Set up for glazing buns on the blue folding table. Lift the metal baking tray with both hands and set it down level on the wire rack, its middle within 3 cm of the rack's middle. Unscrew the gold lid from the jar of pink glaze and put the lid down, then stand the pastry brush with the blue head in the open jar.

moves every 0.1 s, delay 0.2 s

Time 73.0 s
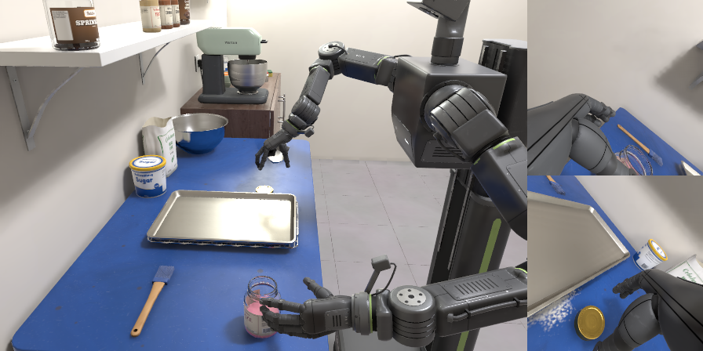C525 R509623540497600501403497477079t513493604i520584606m505586605r492534555l482533549e562549609 L511614383437521575577503564080t513511603i518412605m504411605r489410602l477412585e628597383

R511490501500489499500
hold
R503498501
hold
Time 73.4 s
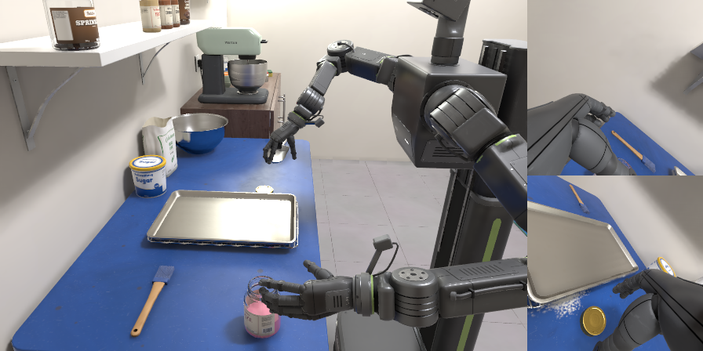C525 R515617540497600500409497458079t513493604i520584606m505586605r492534555l482533549e570548614 L511607383437520575577503564080t513511603i518412605m504411605r489410602l477412585e629594381

R501499500
R501499500
hold
Li499499500m500505500r500501501
Li497499499m500522496r500518501l500507504
Li496499499m501547477r501545489l503531505
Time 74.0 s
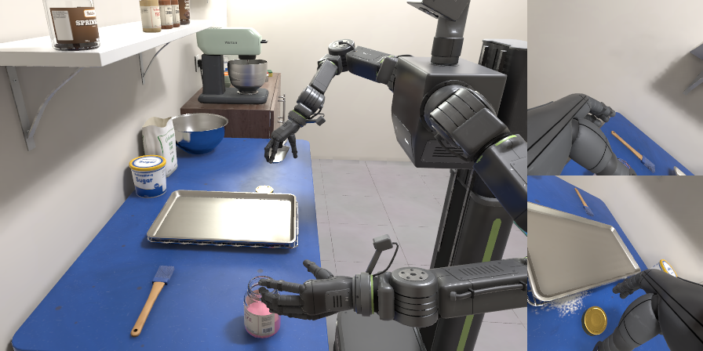C525 R515617540497600500410498457079t513493604i520584606m505586605r492534555l482533549e570548614 L511607383437520575577503564080t513511603i518412605m504411605r489410602l477412585e629594381

Li496499499m501545462r502551467l506552489
Lm504528466r502536455l505547467
Lm502509479r502514467l504524460
Lm500503493l501504474
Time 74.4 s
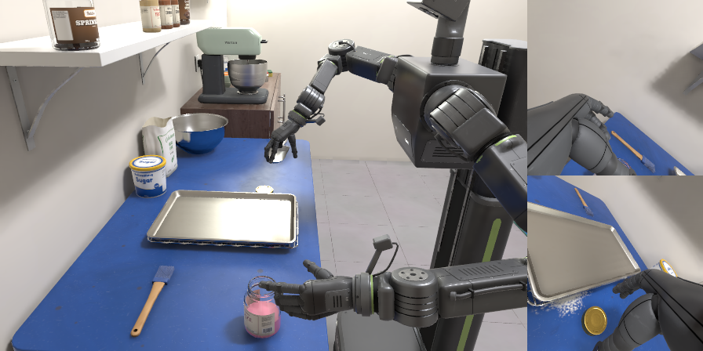C525 R515617540497600500410498457079t513493604i520584606m505586605r492534555l482533549e570548614 L511607383437520575577503564065t513511603i514411604m503455585r490453591l478443591e629594381

Lm500501495r500500497l500500492
Lm500500497r500499496l500500497
L498500501499501500500t500495501i500510499l500500498
L493502503497502499500t500491500i500518491
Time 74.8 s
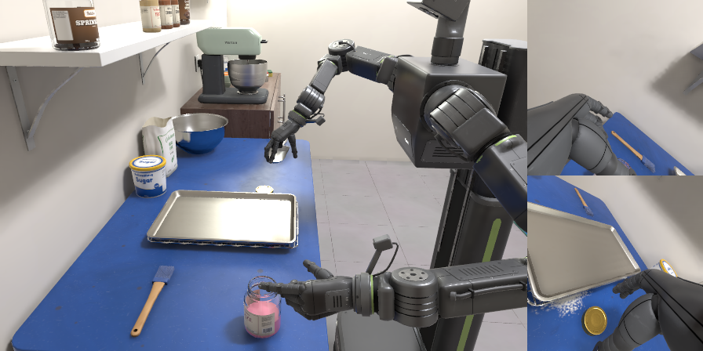C525 R515617540497600500410498457079t513493604i520584606m505586605r492534555l482533549e570548614 L511607383437520575577503564061t513511603i513411603m505464564r492467559l482467552e629594381

L482505507492504497500t500489496i500517488
L469509511487508494500t500487490i500512489
L456512516481512491500t500488487i501510495
L447514519476516489500t500488490i500508499
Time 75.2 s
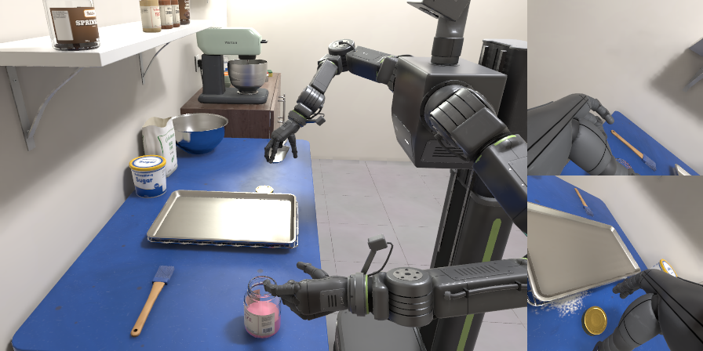C525 R515617540497600500410498457079t513493604i520584606m505586605r492534555l482533549e570548614 L508608384439524576579504562043t513502603i513428597m505464562r492466555l482467550e626593379

L449513519475517489500t500489495i500505500e426450475
L459510514478514490500t500495500i500504499
L470507509481511492500t501487497i503515494m500500498r500500498l500500499
L476506506483510493500t501498499i500501500m500499500r500501500l501500500
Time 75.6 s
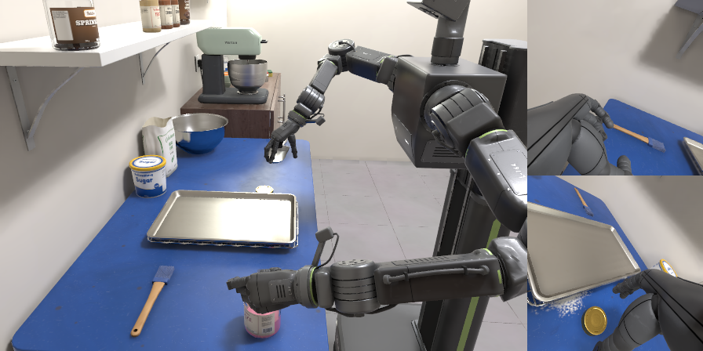C525 R515617540497600500410498457079t513493604i520584606m505586605r492534555l482533549e570548614 L492614391457549576589507545024t513487591i514438592m505464562r492466555l482467550e604581369

L474506508481511493500m500500501r500500501e462508508
L465509512475514492500t500503501m500500501r500500501l500500501e454527518
L458511517469516491500e443533527
L454510520465517492500
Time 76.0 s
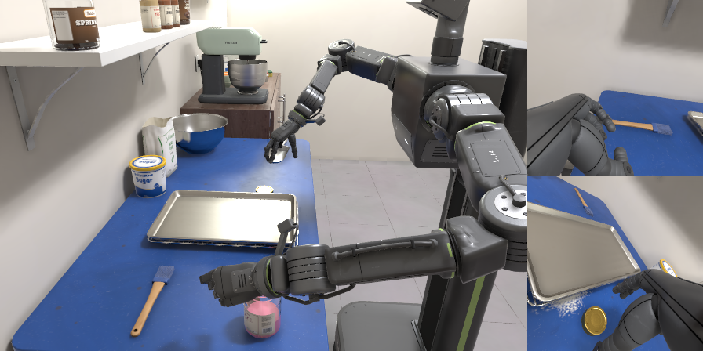C525 R515617540497600500410498457079t513493604i520584606m505586605r492534555l482533549e570548614 L480618394476570567596507528017t514482590i514441591m505463562r492466555l482467550e585577370

L455509520463516493500i500499500
L458509520462514494500
L461509520461512496500
L463509520461510498500
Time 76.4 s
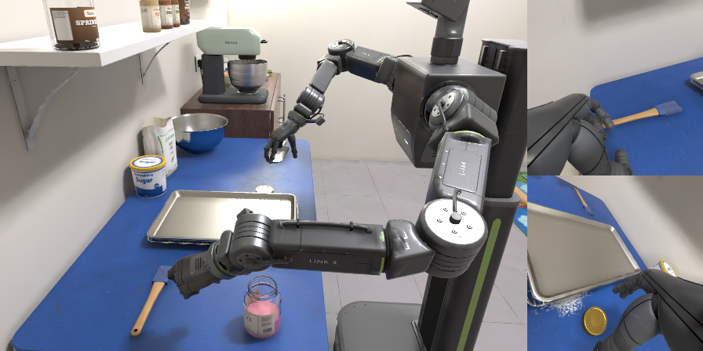C525 R515617540497600501410498457079t513493604i520584606m505586605r492534555l482533549e570548614 L467623398493591541600503508018t514482591i514440592m505463562r492466555l482467550e568583378

L465509520460508500500
L466510520460506502500
L469512519461504503500
L472516518464502504500
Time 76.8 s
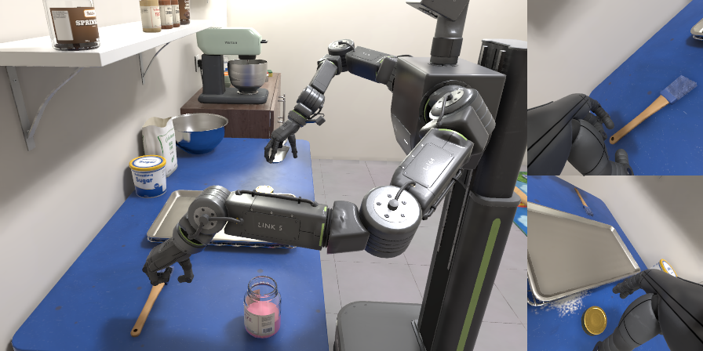C525 R515617540497600500410498457079t513493604i520584606m505586605r492534555l482533549e571548614 L452628403501599490600498494018t514482591i514439592m505463562r492466555l482467550e547584394

L477519515469501505500
L483523512477501504500
L490524508485501503500
L496522505
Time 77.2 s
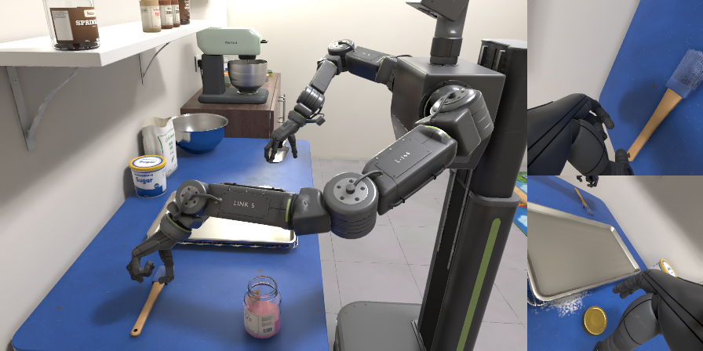C525 R515617541497600500410498457079t513493604i520584606m505586605r492534555l482533549e571548614 L442633407498587451600498493018t514482591i514439592m505463562r492466555l482467550e538585409

L500516503
hold
L502504500
hold
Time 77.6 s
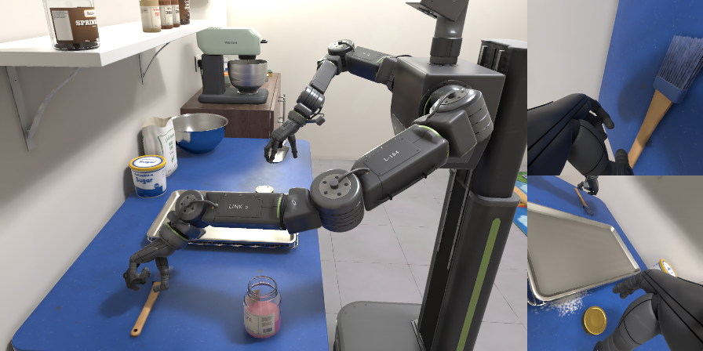C525 R515617541497600500410498457079t513493604i520584606m505586605r492534555l482533549e571548614 L440640408496582443600499492018t514482591i514439592m505463562r492466555l482467550e537587414

hold
hold
L501502500
L501505500
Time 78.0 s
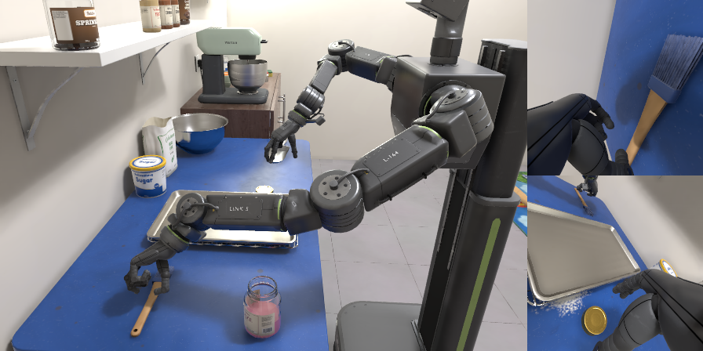C525 R515617541497600500410498457079t513493604i520584606m505586605r492534555l482533549e571548614 L440641408496582443600499492018t514482591i514439592m505463562r492466555l482467550e537588414

L501510500
L501513500
L502515500
L502515500
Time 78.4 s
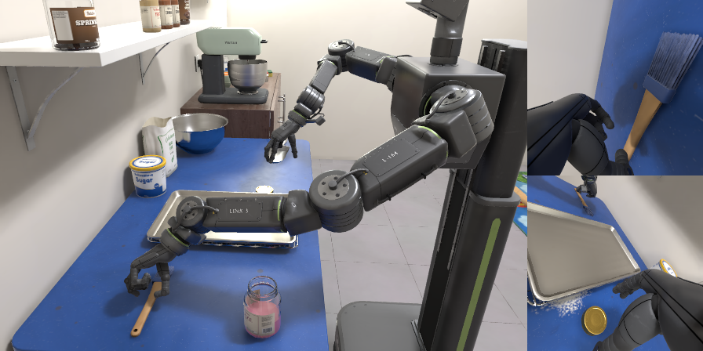C525 R515617540497600500410498457079t513493604i520584606m505586605r492534555l482533549e571548614 L440644408496582443600499492018t514482591i514439592m505463562r492466555l482467550e536589416

L502513500
L501510500
L501507500
L501504500
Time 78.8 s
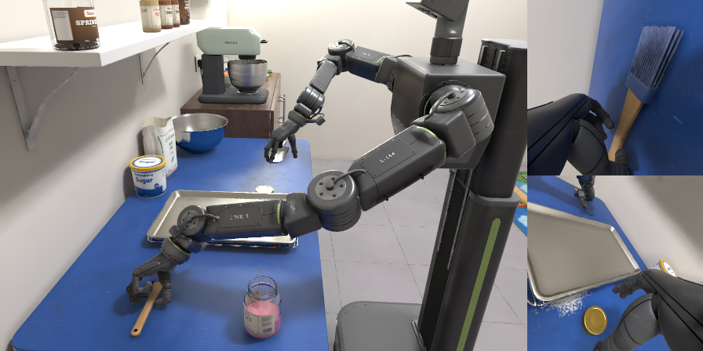C525 R515617540497600500410498457079t513493604i520584606m505586605r492534555l482533549e571548614 L440649408496582443600499492018t514482591i514439591m505463562r492466555l482467550e536590419

hold
Lt501500500
hold
hold
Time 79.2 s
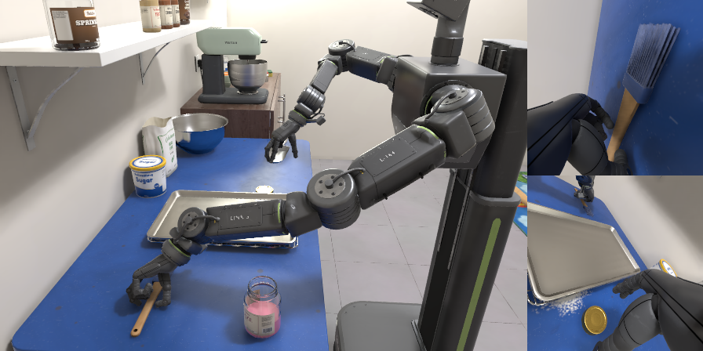C525 R515617541497600500410498457079t513493604i520584606m505586605r492534555l482533549e571548614 L440649408496582443600500492018t513482590i514439591m505463562r492466555l482467550e536590420

L502504500t502495500i501504501
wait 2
Li501505500
hold
L502504499
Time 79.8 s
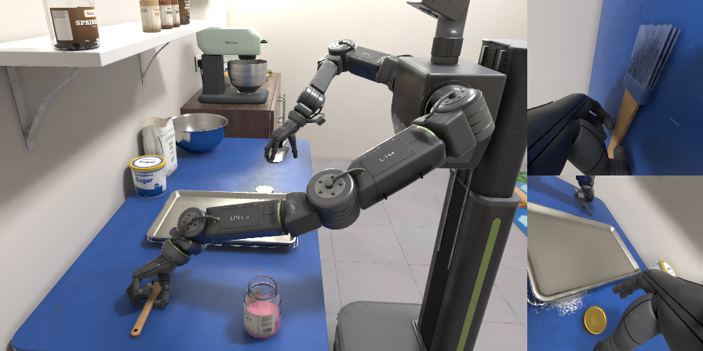C525 R515617541497600500410498457079t513493604i520584606m505586605r492534555l482533549e571548614 L440649408495582443600500492013t514478590i514441591m505463562r492466555l482467550e536590420

Lt501498501i501504501
Li500504501
hold
Lt501498500i500504501
Lt501497500i500504501
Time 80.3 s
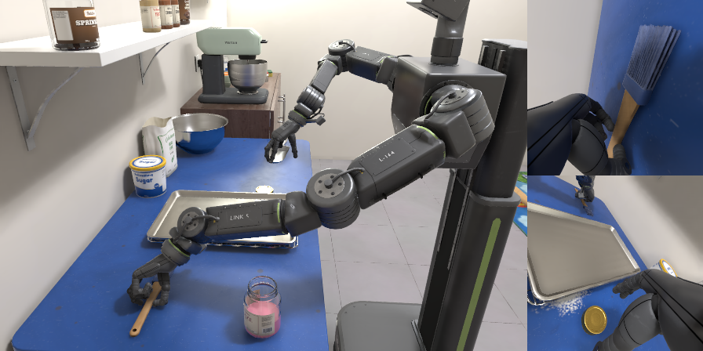C525 R515617541497600500410498457079t513493604i520584606m505586605r492534555l482533549e571548614 L440649408495582443600500492010t514476590i514444591m505464562r492466555l482467550e536590420

Li500504501
Li501505500
Lt501498500
Lt501501500i500500501
Lt501500499i500502499l501500499
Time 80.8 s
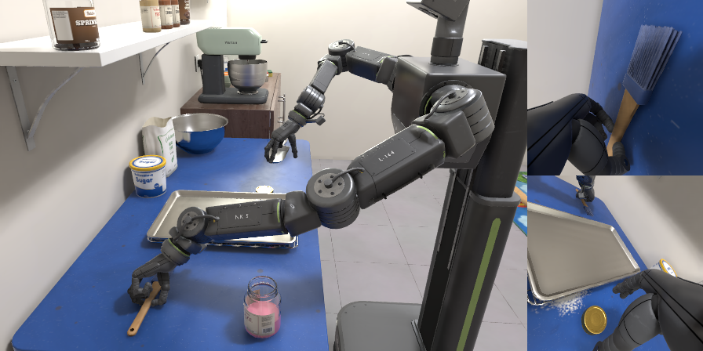C525 R515617541497600500410498457079t513493604i520584606m505586605r492534555l482533549e571548614 L440649409495582443600500492006t514473590i515446591m505464562r492466555l482467550e535590420

Lt501497498i501504498m500500497r500500497l501500498
Lt501497499
L503503499i501504500l501500498
L503501499m500500497r500500498l501500498
L502498499r500500498
L502495499m500500497r500500498l500500498
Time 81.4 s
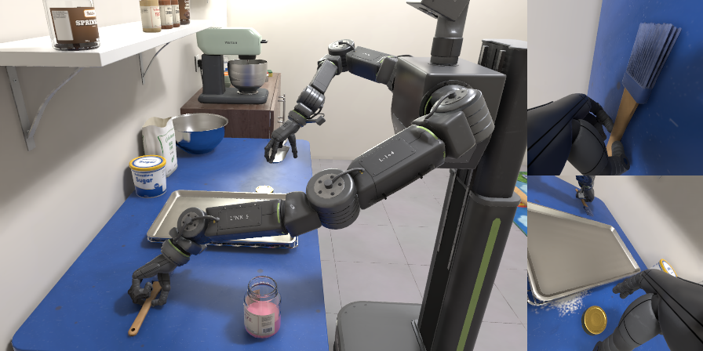C525 R515617541497600500410498457079t513493604i520584606m505586605r492534555l482533549e571548614 L440649408495582443600500492005t514473589i515447590m505464560r492466553l483467548e536590420

L502489499
L502482499t500497499i500504499m500500497r500500498l500500498
L502474499t500498500i500502500
L502469500t500499500m500499499r500499499l500499499e500488486
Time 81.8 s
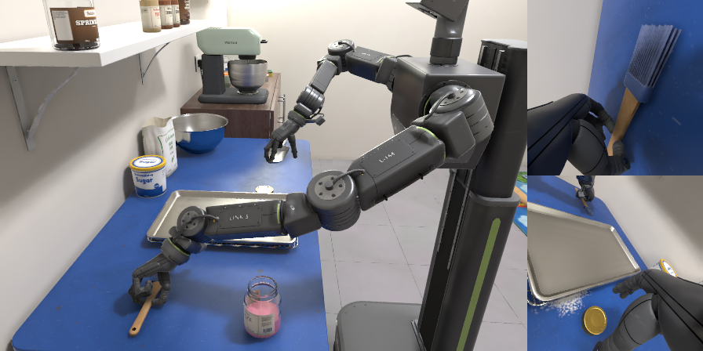C525 R515617540498600500410498457079t513493604i520584606m505586605r492534555l482533549e571548614 L440647408496582443600499492005t515473590i515448591m505463556r492466551l482467546e536590417

L501466500m500500501l500499500
L501465500t500498499i500503499m500500502r500499501
L502469499500499500500
L502476500
